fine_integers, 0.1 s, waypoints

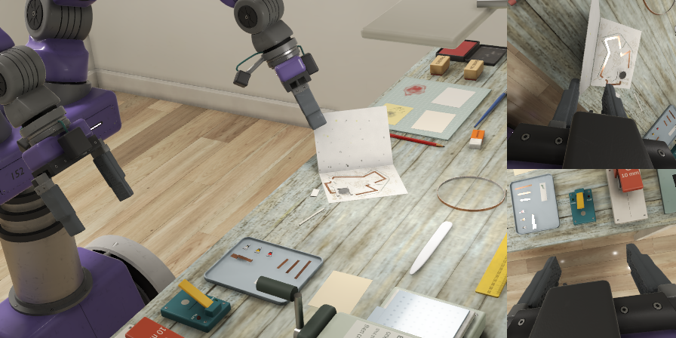R 550 -290 152, 53 0 -85, 0 -100 0, 94. L 638 188 96, 47 0 -88, 56 -77 30, 34. Camera 1311 -965 731, -51 71 -48, 84 54 -9
54987,-28969,15189,30191,87,8623,9400,63806,18838,9585,27259,9823,6753,3434

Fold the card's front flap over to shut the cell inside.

55041,-28873,15245,30211,78,8714,9400,65040,17840,9585,29064,10083,8137,3434
